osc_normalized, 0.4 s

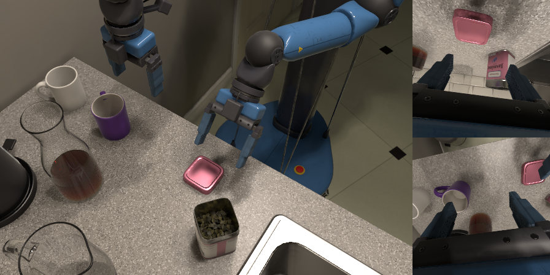R 621 -149 205, 0 0 -100, 0 100 0, 94. L 614 57 103, 66 1 -75, -1 100 0, 94. Camera 977 279 745, -47 -34 -81, -57 82 -1

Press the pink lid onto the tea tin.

[0.000, -0.001, 0.000, 0.000, 0.000, 0.000, -1.00, -0.071, -0.156, -0.132, -0.001, -0.184, -0.008, -1.00]
